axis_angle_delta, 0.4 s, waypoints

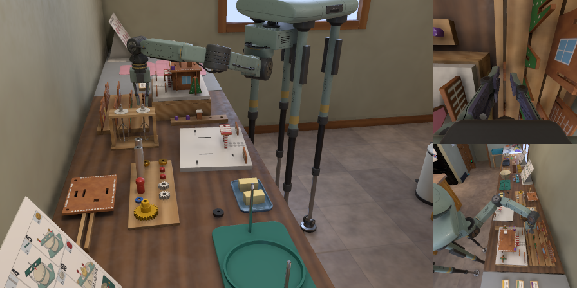R 710 -223 82, 0 0 -100, 87 -49 0, 21. Base. Camera 1472 1233 678, -56 -69 -45, -78 63 1

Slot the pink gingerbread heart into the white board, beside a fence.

position: 0.0 0.1 -4.1; rotation: -0.61 -0.79 0.08 0.1
base: 0.0 0.0 0.0
